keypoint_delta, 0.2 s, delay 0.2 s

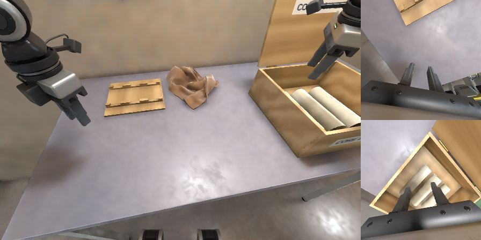R 376 219 386, 3 99 13, 40 -13 91, 51. L -246 264 242, 0 100 0, 89 0 -45, 33. Base. Head 0 49. Camera 397, 0 75 66, 100 0 0

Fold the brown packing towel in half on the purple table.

R472504506507500498473499508 L500500500 B500500500
